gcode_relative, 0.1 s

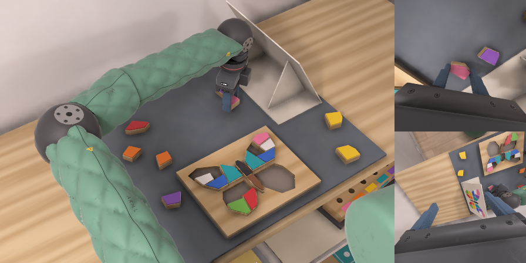R 666 -391 430, 0 0 -100, 0 100 0, 110. L 808 -166 47, 0 0 -100, 64 -77 0, 46. Camera -70 392 1092, 59 -31 -75, -46 -89 0

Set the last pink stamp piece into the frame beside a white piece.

T1 G91 G1 X0.0 Y-0.1 Z0.0
T2 G91 G1 X-8.4 Y9.4 Z9.6 A0.0 B0.0 C-1.2 S41.8
